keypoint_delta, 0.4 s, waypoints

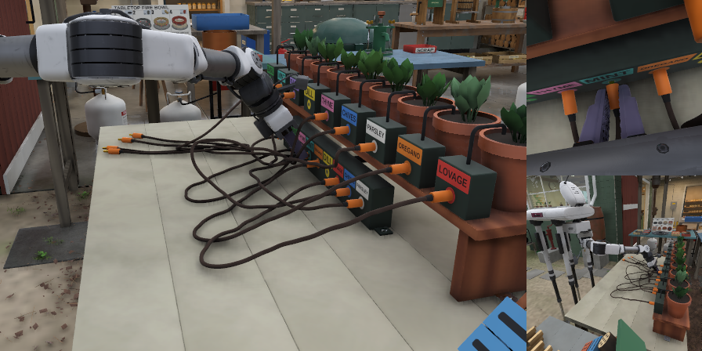R 78 344 1036, 54 83 14, 25 1 -97, 12. Base. Camera 388, 0 36 93, 100 0 0

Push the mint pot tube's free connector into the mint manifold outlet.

R515501501507496490502496513 B500500500
